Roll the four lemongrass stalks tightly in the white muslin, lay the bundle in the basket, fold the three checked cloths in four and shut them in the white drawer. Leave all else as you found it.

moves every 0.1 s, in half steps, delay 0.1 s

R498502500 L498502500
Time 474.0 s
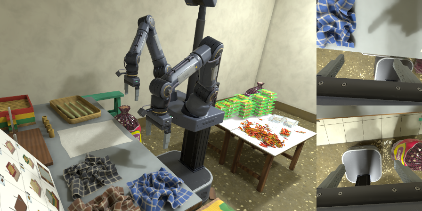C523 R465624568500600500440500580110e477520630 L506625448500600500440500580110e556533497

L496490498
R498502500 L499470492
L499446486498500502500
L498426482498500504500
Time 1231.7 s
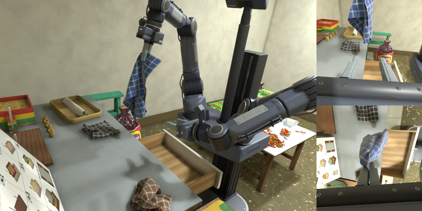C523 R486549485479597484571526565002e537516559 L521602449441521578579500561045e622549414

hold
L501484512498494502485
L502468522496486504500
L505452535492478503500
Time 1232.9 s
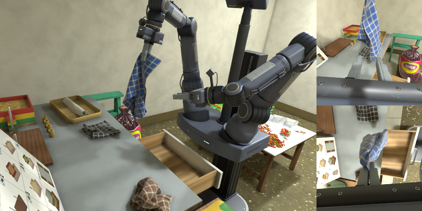C523 R487549485480597485571525565002e537516558 L522578464414527543548515586030e634518461

L507442535491474505500e505502683
L508436539489472505500e519528683
L508432541489470507500e530550677
L504432541489470507500e534562650
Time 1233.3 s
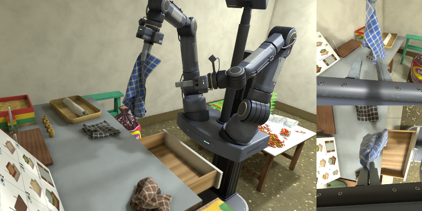C523 R486549485480597485571525565002e537516558 L523566471407527524531522593030e633517501

L495436536489470505500
L483440531489470505500e525552581
L466446525489470505500e516532544
L454452522490472503500e503512516
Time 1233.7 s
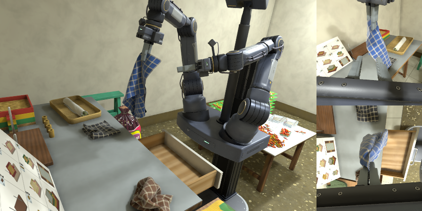C523 R486549486480597484571526565002e537516558 L522553479403524501509530595030e639529527

L447462513492478503500e486494499
L447472509494484503500e473484491
L458486502e471482485
L474498498e479484484
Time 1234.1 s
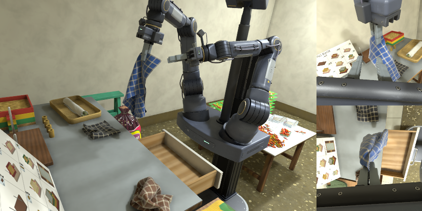C523 R486549486479597484571526565002e537516559 L511545482404522484492536593030e637529528

L488502497e489490487
Le497494494
hold
hold
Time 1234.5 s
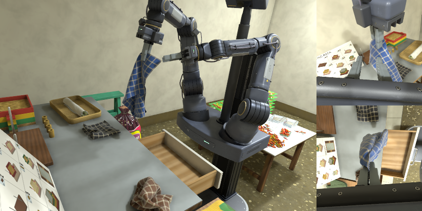C523 R486549486480597484571526565002e537516559 L507545482404521483491536593030e634527526

hold
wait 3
L496502498
L488504497
L480506494
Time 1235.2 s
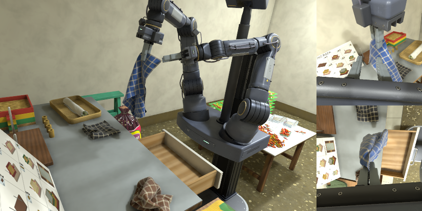C523 R486549486480597484571526565002e537515559 L506545481404522483492536593030e633527526

L474506494
L472506493
L472506495
L480506496
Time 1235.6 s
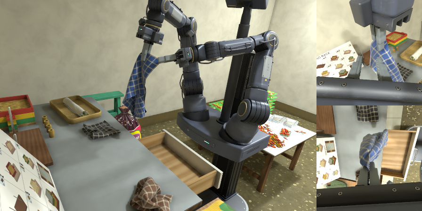C523 R486549486479597484571526565002e537515559 L501547480404522483492536593030e628524523

L488504499
L496500500
hold
hold
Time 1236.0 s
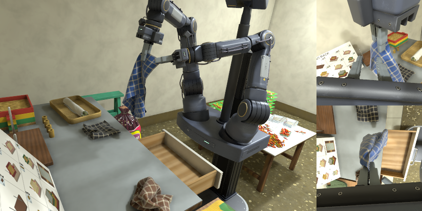C523 R486549486480597484571526565002e537515559 L498548479404521483492536593030e624524523

hold
L504498502500500500470
hold
hold
hold
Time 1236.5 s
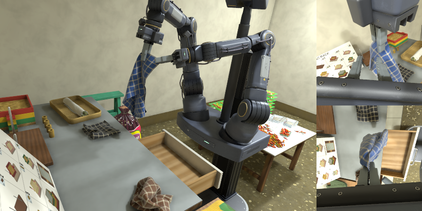C523 R486549486480597484571526565002e537515559 L498548480404522483492536593028e624524523

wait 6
R502498500500500500509
hold
hold
hold
